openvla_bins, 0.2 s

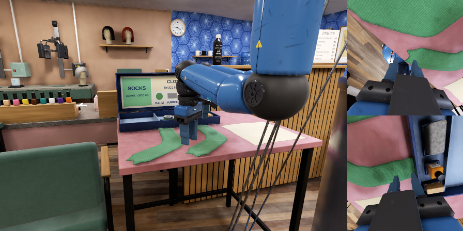R 151 0 993, 1 97 24, -23 -24 94, 33. L 53 79 674, 4 96 29, 62 -25 75, 38. Base. Camera 309, 0 -97 -25

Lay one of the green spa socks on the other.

127 130 126 128 117 125 89 136 129 133 128 130 129 102 128 128 128
